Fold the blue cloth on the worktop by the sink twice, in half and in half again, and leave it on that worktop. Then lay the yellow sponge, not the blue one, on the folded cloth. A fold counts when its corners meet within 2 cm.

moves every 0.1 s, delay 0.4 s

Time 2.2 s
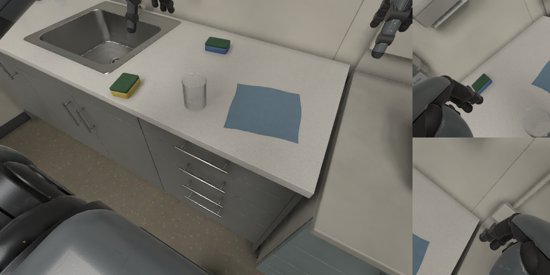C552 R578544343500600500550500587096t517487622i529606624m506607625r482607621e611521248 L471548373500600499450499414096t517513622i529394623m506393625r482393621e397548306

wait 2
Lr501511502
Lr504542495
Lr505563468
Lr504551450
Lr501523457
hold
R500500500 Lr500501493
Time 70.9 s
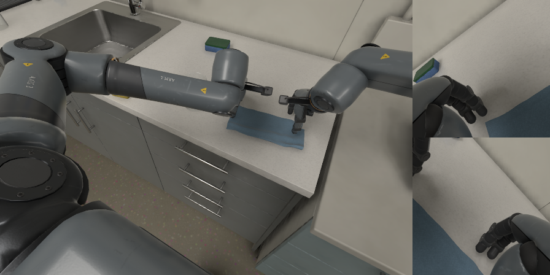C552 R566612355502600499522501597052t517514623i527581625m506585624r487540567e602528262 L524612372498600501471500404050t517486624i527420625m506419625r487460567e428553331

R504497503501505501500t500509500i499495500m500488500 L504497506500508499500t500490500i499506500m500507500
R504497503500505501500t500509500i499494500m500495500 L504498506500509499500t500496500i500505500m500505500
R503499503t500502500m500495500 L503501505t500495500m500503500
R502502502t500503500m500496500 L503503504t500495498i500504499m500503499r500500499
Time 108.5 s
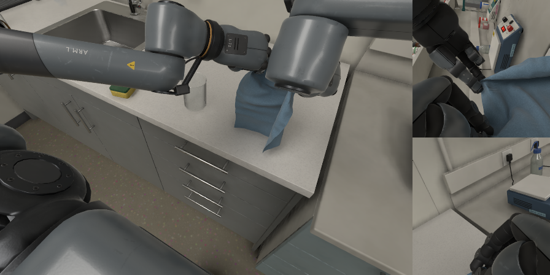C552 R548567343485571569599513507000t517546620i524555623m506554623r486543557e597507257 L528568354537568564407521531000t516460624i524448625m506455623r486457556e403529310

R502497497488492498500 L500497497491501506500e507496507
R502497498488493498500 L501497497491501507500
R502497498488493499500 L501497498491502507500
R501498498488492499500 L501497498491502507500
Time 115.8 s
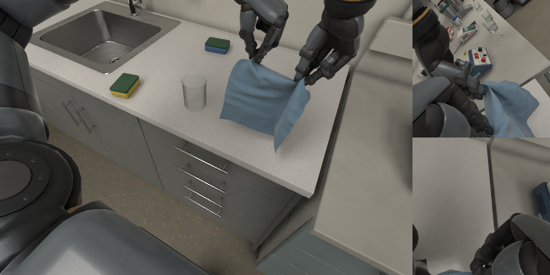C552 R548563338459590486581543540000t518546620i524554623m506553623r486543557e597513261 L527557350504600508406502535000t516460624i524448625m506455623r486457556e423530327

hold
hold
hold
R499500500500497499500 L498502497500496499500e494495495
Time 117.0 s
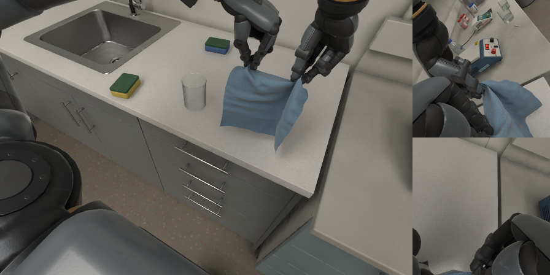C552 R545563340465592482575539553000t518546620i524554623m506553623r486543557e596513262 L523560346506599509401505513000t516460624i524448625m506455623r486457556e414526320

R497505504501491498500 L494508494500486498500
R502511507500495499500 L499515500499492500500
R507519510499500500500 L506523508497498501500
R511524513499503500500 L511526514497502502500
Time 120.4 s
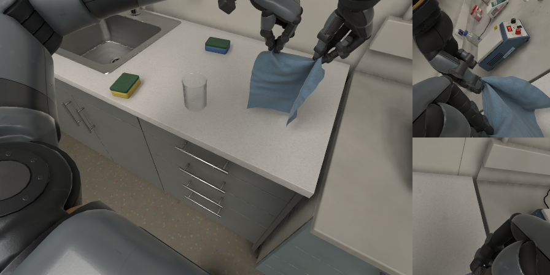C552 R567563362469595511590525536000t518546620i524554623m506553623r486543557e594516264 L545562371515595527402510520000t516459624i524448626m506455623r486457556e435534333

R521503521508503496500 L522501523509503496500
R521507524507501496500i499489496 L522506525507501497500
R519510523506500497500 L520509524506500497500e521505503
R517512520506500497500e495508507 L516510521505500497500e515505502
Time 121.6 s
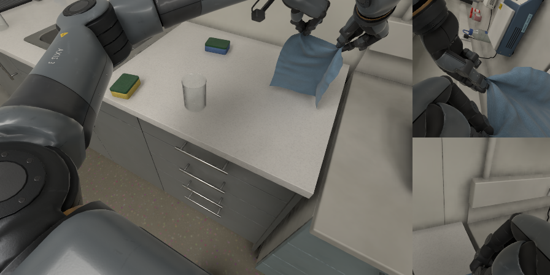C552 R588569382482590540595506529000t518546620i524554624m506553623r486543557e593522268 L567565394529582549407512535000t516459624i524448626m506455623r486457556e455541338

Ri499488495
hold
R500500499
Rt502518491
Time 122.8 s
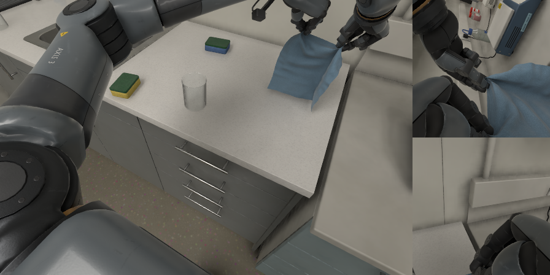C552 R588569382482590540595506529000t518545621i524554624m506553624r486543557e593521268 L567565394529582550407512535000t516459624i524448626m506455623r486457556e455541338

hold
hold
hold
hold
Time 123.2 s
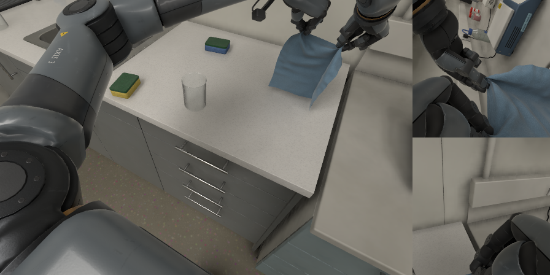C552 R588569382482590540595506529000t518545621i524554624m506553624r486543557e593521268 L567565394529582550407512535000t516459624i524448626m506455623r486457556e455541338

hold
hold
hold
hold
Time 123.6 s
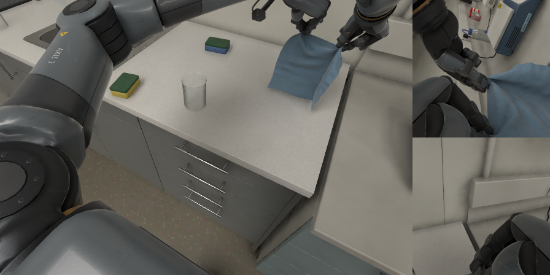C552 R588569382482590540595506529000t518545621i524554624m506553624r486543557e593521268 L567565394529582550407512535000t516459624i524448626m506455623r486457556e455541338

hold
hold
hold
hold
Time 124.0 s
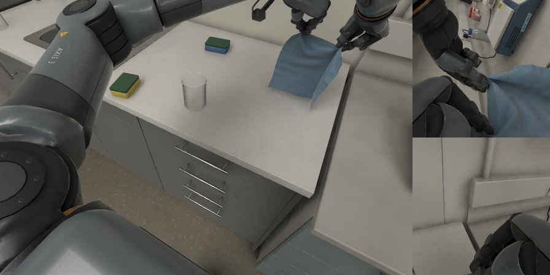C552 R588569382482590540595506529000t518545621i524554624m506553624r486543557e592521268 L567565394529582550407512535000t516459624i524448626m506455623r486457556e455541338

hold
hold
R496505500 L497506498
R492510499 L494511497
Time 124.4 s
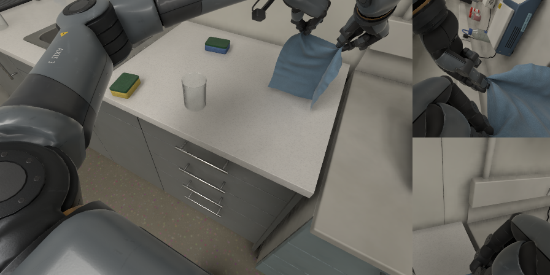C552 R588569382482590540595506529000t518545621i524554624m506553624r486543557e592521268 L567565394529582550407512535000t516459624i524448626m506455623r486457556e455541338

R487512498 L488513496499499500500
R482510497 L483512495
R478507495 L480509493
R477504494499500501500 L478505493499501501500
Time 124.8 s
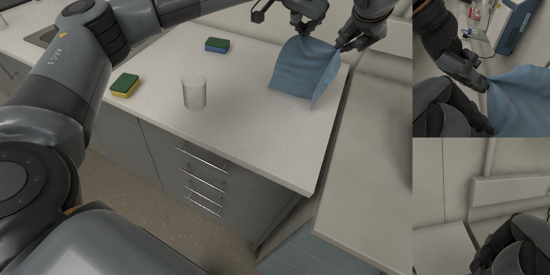C552 R586571382482590540595506529000t518546621i524554624m506553624r486543557e592522268 L566568394529582550407512535000t516459624i524448626m506455623r486457556e453542338

R477503494 L477504493
R477503494499500501500 L478505493499500501500
R479503495 L479505494
R481502495499500500500 L481503495499500500500
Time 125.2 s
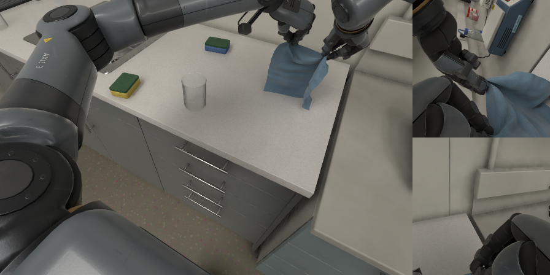C552 R578575380482590540595507529000t518546621i524554624m506553624r486543557e591521269 L558572391528583549407512534000t516459624i524448626m506455623r486457556e444543337

R485501496 L485502496499500500500
R489501497499500501500 L489503497499500501500
R495501498
hold
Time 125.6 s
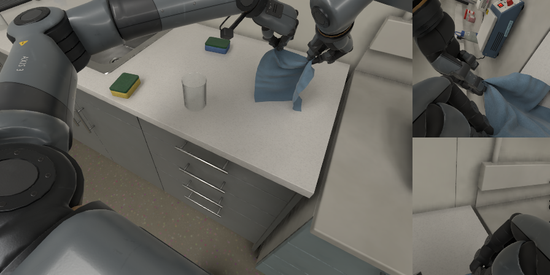C552 R568576378481590539595508529000t518546621i524554624m506553624r486543557e589520270 L548574389528583548407512534000t516459624i524448626m506455623r486457556e435543334

L500500500
hold
hold
hold
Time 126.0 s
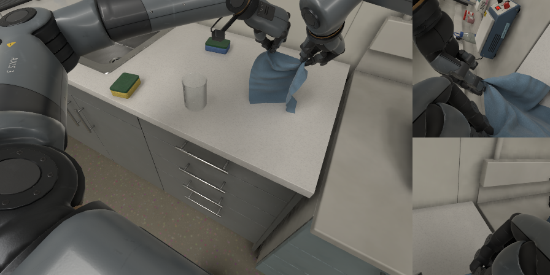C552 R565576377480590538595509529000t518546621i524554624m506553624r486543557e588520270 L546574388527584547407511534000t516459624i524448626m506455623r486457556e433543333

R505493502503500498500 L505493503503500498500
R511486505507500496500 L511487506506500496500
R516480508510500494500 L516481508509500495500
R520478511512500493500 L520479511512501493500e509497503
R522483515512500493500 L523484516512501493500e513500504
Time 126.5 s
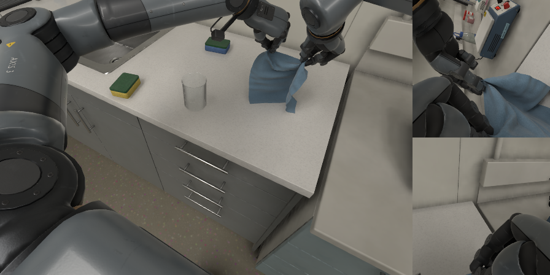C552 R566576377481590538595508529000t518546621i524554624m506553624r486543557e588520270 L546574388528583548407511534000t516459624i524448626m506455623r486457556e433543333

R523489519511500493500 L523492520511500493500
R523496522509500494500 L522498522510500494500
R520500521508500495500 L520501521509500495500
R515501516507500496500 L516501517507500496500
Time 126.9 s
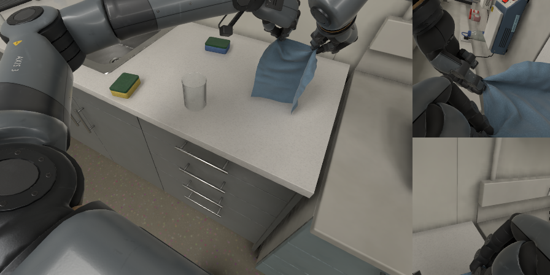C552 R574567382489585552595495529000t518546621i524554624m506553624r486543557e589517268 L553566393535573559408514536000t516459624i524448626m506455623r486457556e438542335

R512500511505500497500 L511501512505500497500
R506499505 L505500505
R501499501
R500499500501500500500 L499499500
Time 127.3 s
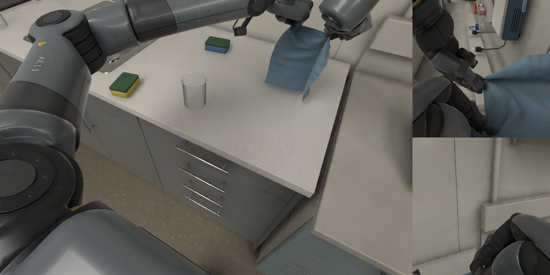C552 R583565391495578563594483528000t518546621i524554624m506553624r486543557e588519270 L563564402540561568409517539000t516459624i524447626m506455623r486457556e446546337

R500500500
hold
hold
hold
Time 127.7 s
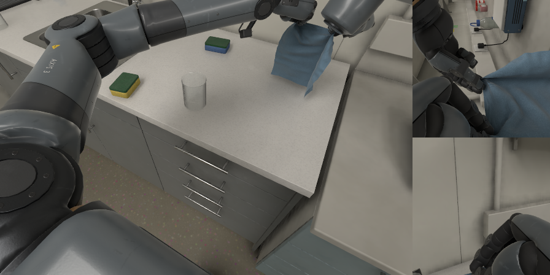C552 R585565394497576565594480528000t518546621i524554624m506553624r486543557e587520271 L565564405542558570410517539000t516459624i524447626m506455623r486457556e448547337

R490503490 L491503491
R481506482 L482507482501499500500
R475506478500500500500 L476508477
R474507477 L475508476
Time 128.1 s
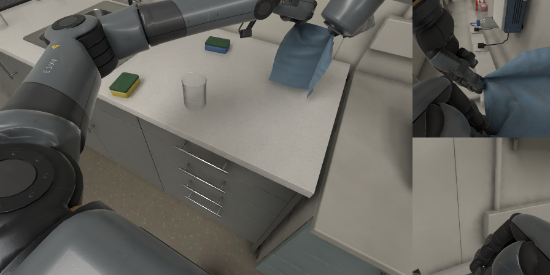C552 R586565394497575566594480527000t518546621i524554624m506553624r486543557e587520271 L565564405542558570410517539000t516459624i524447626m506455623r486457556e448547337

R475508477498500501500 L476509477498500501500
R477509478497501502500 L478510478497500502500
R478509478497500502500 L478510478497500502500
R477509478496500502500 L478511477497500502500
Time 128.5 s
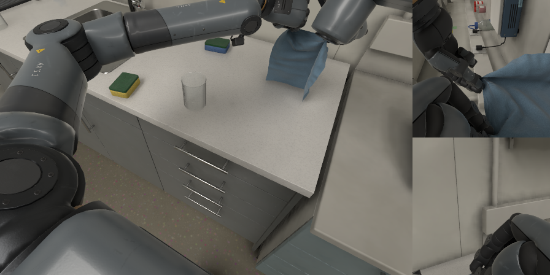C552 R577568386497575566594480527000t518546621i524554624m506553624r486543557e589516268 L557567398541557571409517538000t516459624i524447626m506455623r486457556e435549334

R478510478495500503500 L479512477496500502500
R479512478494500503500 L480514478494501503500
R482512480494500503500 L483514480494501503500
R485511482495500503500 L486513482495500503500
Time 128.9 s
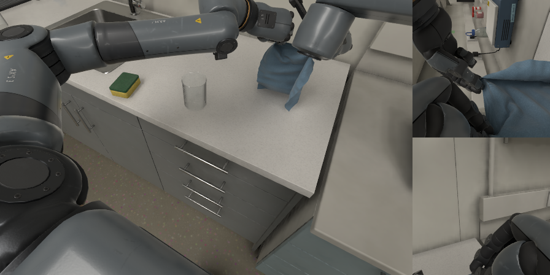C552 R567572376495577563595483528000t518546621i524554624m506553624r486543557e589513266 L547571387539560569409516538000t516459624i524447626m506455623r486457556e423548329

R489510486496500503500e500497500 L488511485496500503500
R491507489497500502500 L491507489497500502500
R495504494 L495504494498500501500
hold
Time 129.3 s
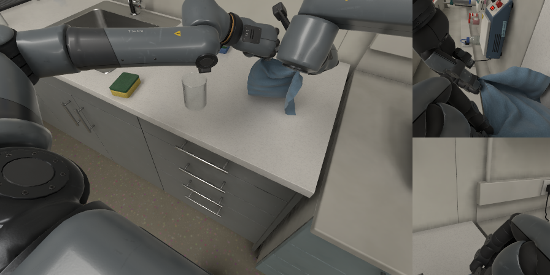C552 R558577366492582557595490529000t518546621i524554624m506553624r486543557e590513266 L538577378537567564408516537000t516459624i524447626m506455623r486457556e415544324

hold
hold
R500499500
hold
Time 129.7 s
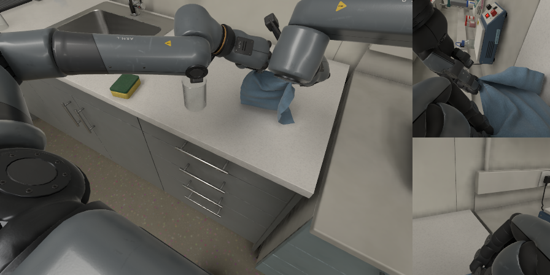C552 R555581362490584554596493529000t518546621i524554624m506553624r486543557e590513266 L535581374536570562408515536000t516459624i524447626m506455623r486457556e413543323

R498501497499500500500 L498501498499500500500
R494505493498500501500 L495505493498500501500
R489509488 L490509487498500501500
R486512483498499501500 L486512483498500501500
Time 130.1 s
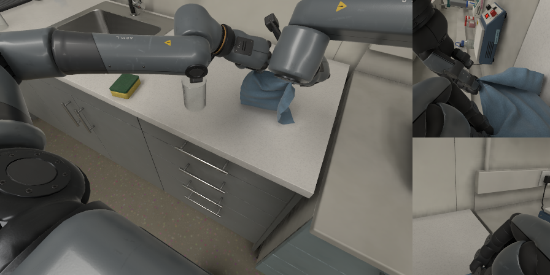C552 R555581362490584554595493529000t518546621i524554624m506553624r486543557e589512266 L535581374536570562408515536000t516459624i524447626m506455623r486457556e413543322

R484513481497500502500 L484514481497500502500
R484514480496500502500 L484515480496500502500
R484516481496500502500 L484516480496500502500
R485517481496500503500 L485517481496500503500
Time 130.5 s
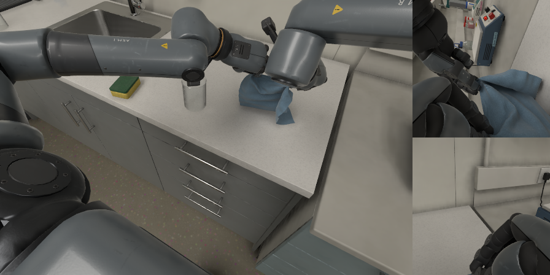C552 R552584358489585552595495529000t518546621i524554624m506553624r486543557e589513266 L532584370535572560408515536000t516459624i524447626m506455623r486457556e409541319

R486518482495500503500 L487518482495500503500
R488519482494500503500 L488519482494500503500
R489520483494500504500 L489520482494500504500
R489521483493500504500 L490521483493500504500
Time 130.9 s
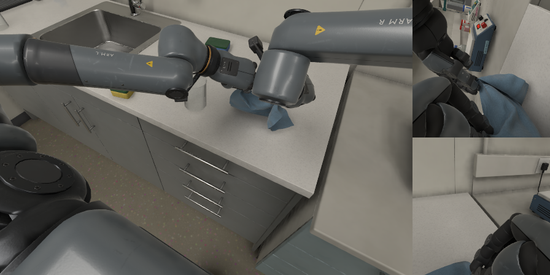C552 R545590350486587547596499529000t518546621i524554624m506553624r486543557e589514268 L524591361532576556407514535000t516459624i524447626m506455623r486457556e405538314

R490521485493499504500 L491521484493501504500
R492520487494499503500 L492520486494501504500
R494518489495500503500 L493517489495500503500
R495514491496500502500 L495514491496500502500
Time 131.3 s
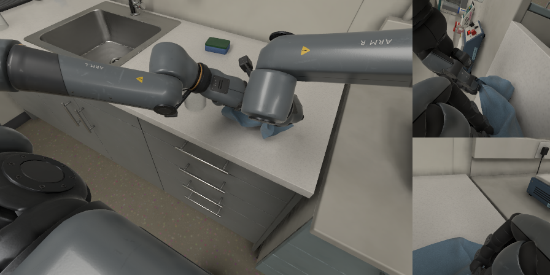C552 R539599341481590540595507529000t518546621i524554624m506553624r486543557e589518269 L519600353528582549407512534000t516459624i524447626m506455623r486457556e403536311

R497509494498500501500 L497509494497500502500
R498504497499500501500
hold
hold
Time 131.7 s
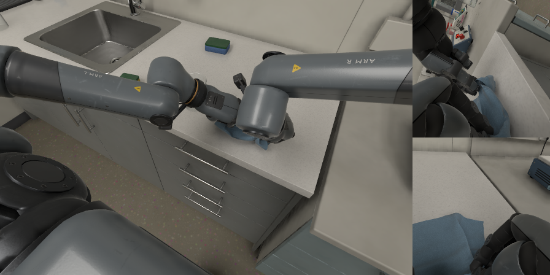C552 R535607336477592532595514529000t518546621i524554624m506552624r486543557e589522271 L515608347524588542406510533000t516459624i524448626m506455623r486457556e402536311

R500499499503500498500 L500499500504499498500
R499498499507500496500 L499499499507500496500
R498497498510500494500 L498499497509500494500
R498496497512500493500 L499498496511500493500
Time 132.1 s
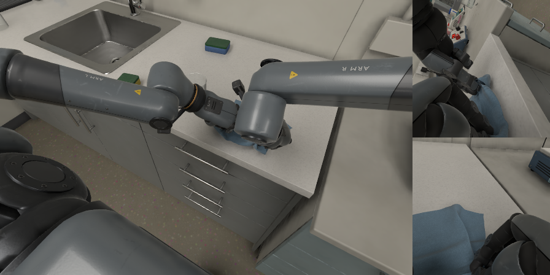C552 R535609334476592530595515528000t518546621i524554624m506552624r486543557e589523271 L515610346523589540406510533000t516459624i524448626m506455623r486457556e402537311

R498497497512500493500 L499499495512501493500
R498497497512501493500 L499499496513501492500
R498498497512501493500 L498499498513500492500
R498498498512500493500 L497498499513500493500
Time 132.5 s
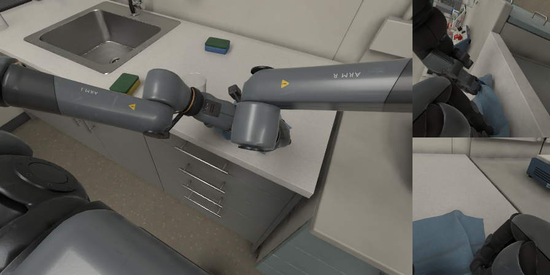C552 R535608334482590541595506530000t518545621i524554624m506553624r486543557e585520272 L514609346528582550407512534000t516459624i524447626m506456623r486457556e399540307

R498498497512500493500 L498498499512500494500
R499499498510500494500 L499499499510500494500
R499499498508500496500 L499499499508500495500
R500499499506500497500 L499499499506500496500
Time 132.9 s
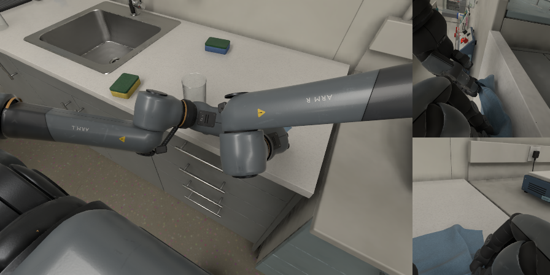C552 R534607334491582557595490529000t518545621i524554624m506553624r486543557e578519275 L514608345537568564409516537000t516459624i524447626m506456623r486457556e393556298

R500499499503500498500 L500500499504500498500
R500500499501501499500
hold
hold
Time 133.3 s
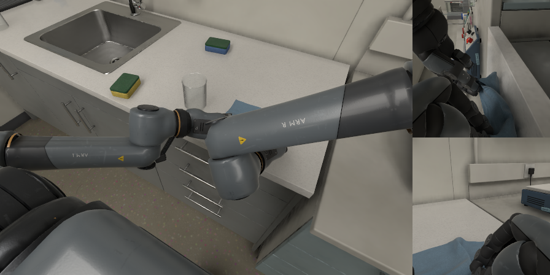C552 R534606333497573568594478527000t518546621i524554624m506553624r486543557e573520277 L514607345542555572410518540000t516458624i524447626m506456623r486457556e391568289

hold
hold
Rt502516493i499490496m500491495r500500501 Lt504476489i499515494m500507495r500500501
Rt501504498i500498498m500499498r500498504 Lt502489495i500505498m500497499r500502504
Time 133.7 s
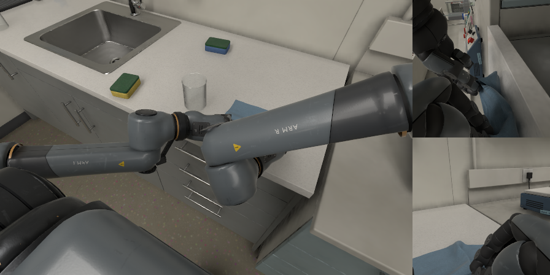C552 R534606333499572569594477526000t518546621i524554624m506553624r486543557e572520277 L514607345543552574410518540000t516458624i524447626m506456623r486457556e391570288

Rt499491502i501506500m500507500r500497507 Lt501505499i500498498m500486501r500501505
Rt499485503i501508501m500509501r500499505 Lt501511500i501490500r500502507
Rt499483503i501507501m500509501r500500506 Lt501512501i501487500m500489501r500501507
Rt500491502m500505501r500500504 Li501491500m500493501
Rt500497500i500501500 Lt500503500i500498499
Rt500501500
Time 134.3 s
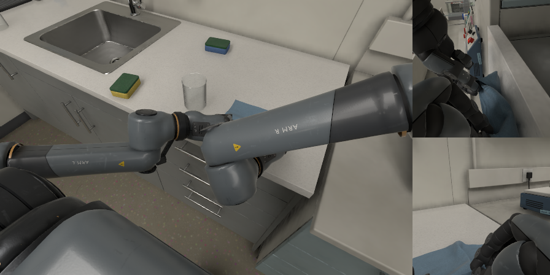C552 R534606333499572569594477526000t518542621i524557624m506557623r487540562e572520277 L514607345543552573410518540000t516460623i524446625m506448623r487459560e391570288

Rm500499500 Lt500499500i500502500m500499500
hold
hold
R500491495496499502500 L495491497496500502500
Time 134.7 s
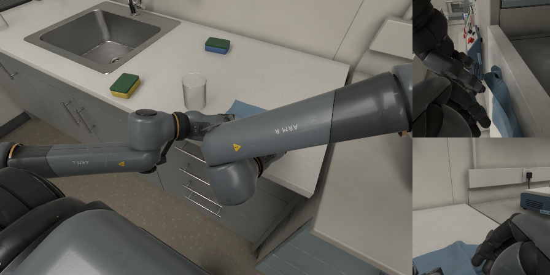C552 R534606333499572569594477526016t517531624i525563625m506563625r487540566e572520277 L514607345543552573410518540016t517470623i525436624m506438625r487460566e391570288

R500483491492499504500 L491482495492499504500
R502480492490498502500 L492480495488497505500
R504481495488496499500 L495481499486495504500
R505483498487494497500 L497483503486493502500
R505485501488493496500 L498486505486492501500
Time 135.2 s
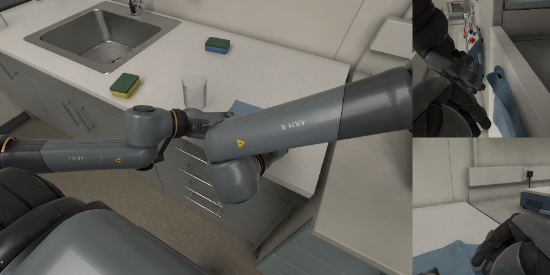C552 R534602331496576565594481528015t517531624i525563625m506562625r487540566e576517275 L511603343541558570409518538015t517469624i525438625m506438624r487460566e389560290

R505486501488493496500 L498486505485491501500
R505485500488494496500 L497485505485491502500
R505486500489494496500 L498485504487493502500
R504488500490494496500 L499486505489493501500
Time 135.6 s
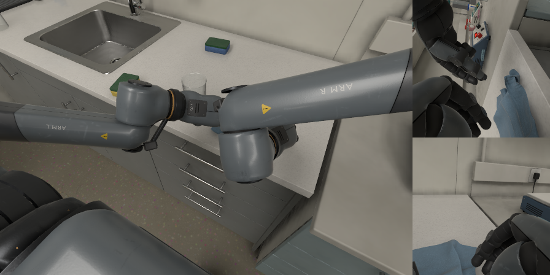C552 R535595329495587549591484539015t517531624i525563625m506562625r487540566e582509269 L509596344532574559406521525015t517469624i525438625m506438624r487460566e391540295

R504488501491495497500 L498487506489493500500
R504488502490495497500 L497487505488493501500
R504490501491495497500 L497489503490494501500
R503492500493496497500 L498491502492495501500
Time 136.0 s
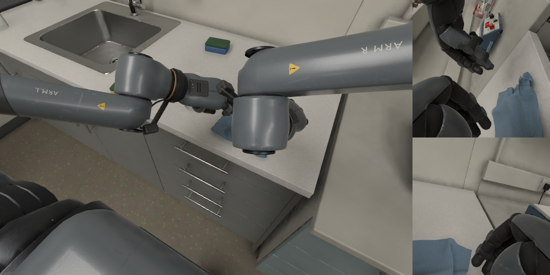C552 R537589329496594533586486550015t517531624i525563625m506562625r487540566e586505264 L508591346524585546403522509015t517469624i525438625m506438624r487460567e394529296

R502495500496498498500 L499494502494496501500
R501497500
hold
hold
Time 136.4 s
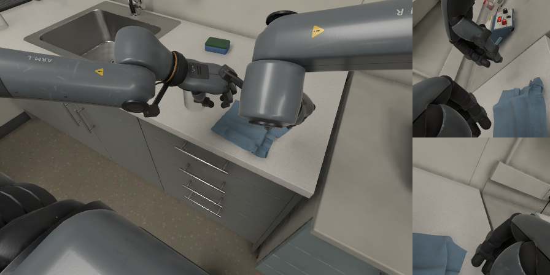C552 R539585329499598520581489557015t517531624i525563625m506562625r487540566e587503262 L507586347520592534402522497015t517469624i525438625m506438624r487460567e394528296

hold
R502503502499499500500t500494500i501505500m500506500 L502501503498496500500t500506500i501494500m500494500
R504505505498498500500t500492500i501508500m500508500 L505503506496492500500t500508500i501492500m500492500
R506507507497497499500m500507500 L507506509495488500500m500493500
R508508508497497499500 L509508512494485500500
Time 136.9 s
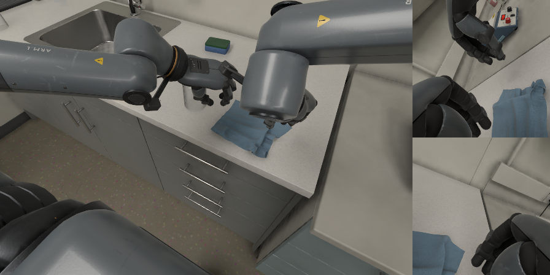C552 R539584329499598519581489558015t517531624i525563625m506562625r487540566e588503261 L507585347519593532402521495015t517469624i525438625m506438624r487460567e395527296

R508508509497496500500 L509507513493484500500
R508507509497496500500 L509507512493484501500
R507507509496496499500 L508507512493484501500e521483514
R507508509496497499500 L508507512493484500500e523480512
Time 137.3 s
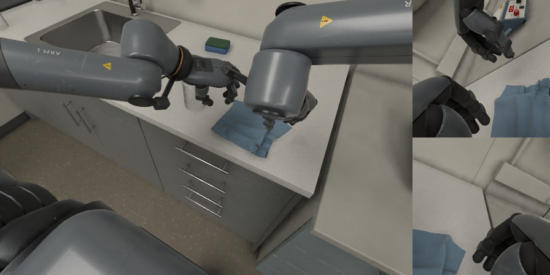C552 R541587331499599516579491561029t517524624i526570625m506570625r487540566e589505262 L509587350514595529404520479029t517476624i526430625m506430624r487460567e399524301

R507508509497497500500 L508506513493484500500
R507508508497496500500 L508508512493484500500
R508507508497496499500 L508508512493484500500
R507507508497496499500 L509507512493485500500
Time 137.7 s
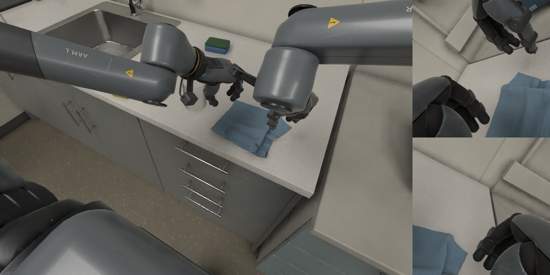C552 R544590335500600510575494566030t517523624i526571625m506570625r487540566e590508263 L512591356507598521412516455030t517477624i526430625m506430624r487460567e409517307

R507508508497496500500 L508507512493485501500
R507508508497497500500 L507507512493485501500
R506506507497498500500 L506506510495487500500
R504505505498498500500 L505504507496491500500
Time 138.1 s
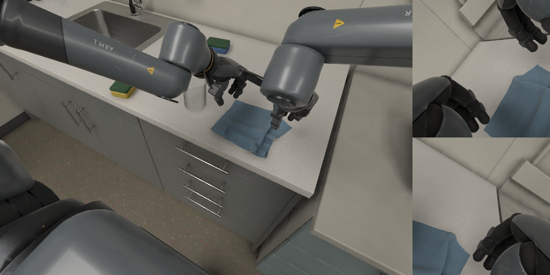C552 R548594338500600505571497570030t517523624i526571625m506570625r487540566e591511264 L516594361503599511426509434030t517477624i526430625m506430624r487460567e420512312

R500503502 L503501504497494501500
hold
hold
R503501501502498495500 L495499500498501503500
